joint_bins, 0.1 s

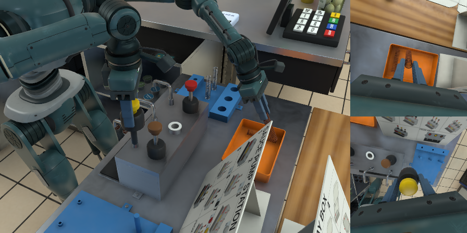R joints 111 43 -95 100 -74 97 -148, 454 -190 1132, 1 -1 -100, 41 -91 1, 51. L joints 91 24 -109 63 79 -53 -132, 678 172 946, 46 -1 -89, 0 -100 1, 20. Torso joints 440. Base. Camera 790 -630 1567, -36 69 -63, 89 45 -1

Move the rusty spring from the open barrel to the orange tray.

128 128 128 128 128 128 128 98 122 126 127 123 125 133 129 40 128 128 128 128
